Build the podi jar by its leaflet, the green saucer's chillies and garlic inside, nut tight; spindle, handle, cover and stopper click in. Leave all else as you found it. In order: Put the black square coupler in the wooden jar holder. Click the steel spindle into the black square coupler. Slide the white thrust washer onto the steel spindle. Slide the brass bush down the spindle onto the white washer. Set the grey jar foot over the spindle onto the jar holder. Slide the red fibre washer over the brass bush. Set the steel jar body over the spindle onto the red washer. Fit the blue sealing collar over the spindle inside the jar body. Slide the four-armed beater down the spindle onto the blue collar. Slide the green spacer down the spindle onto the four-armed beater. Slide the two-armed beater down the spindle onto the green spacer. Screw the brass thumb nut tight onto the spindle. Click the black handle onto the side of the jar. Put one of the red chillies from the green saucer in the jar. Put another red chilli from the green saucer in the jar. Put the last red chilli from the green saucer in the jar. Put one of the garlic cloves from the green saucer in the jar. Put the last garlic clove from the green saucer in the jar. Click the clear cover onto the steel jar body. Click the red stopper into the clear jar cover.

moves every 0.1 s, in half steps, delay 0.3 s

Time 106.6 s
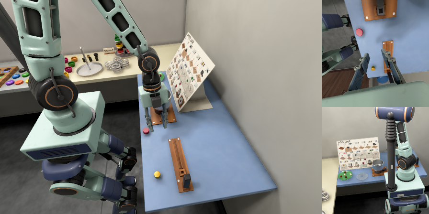C545 R490627348504599488596500527045e441483360

R495528401508500502500e545518437
R496532414508500502500e547522440
R497534433506500502500
R498530460
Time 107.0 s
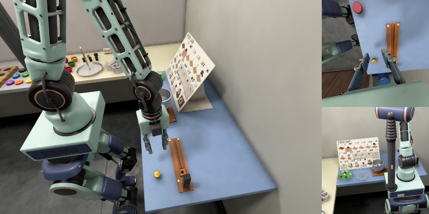C545 R489633326501600495596500528045e451485348

R498522483500500500500
R499512496
hold
hold
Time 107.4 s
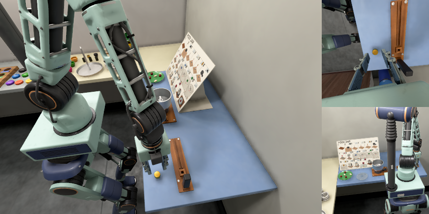C545 R489640311500600500596500528045e461491335

hold
R498510499
R499522498
R501534498e522518471
